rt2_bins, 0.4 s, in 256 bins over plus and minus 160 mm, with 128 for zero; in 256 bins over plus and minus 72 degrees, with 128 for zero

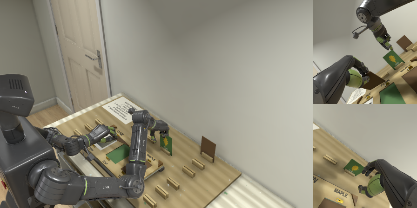R 611 -111 1022, 4 -1 -100, 100 -2 4, 36, tips 15 21 124, 24 73 125, 7 72 125, -10 41 66, -21 39 60. L 442 37 1032, 71 7 -70, -70 7 -71, 0, tips 15 -38 124, 24 -52 125, 6 -52 125, -10 -42 56, -22 -42 51. Base. Camera -119 -916 1977, 55 61 -57, 74 -67 -2

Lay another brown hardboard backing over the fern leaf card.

0 175 130 134 128 132 130 159 128 128 128 128 128 128 128 128 128 128 128 128 128 128 128 130 116 111 129 116 127 255 128 128 128 128 128 128 128 128 128 128 128 128 128 128 128 128 128 128
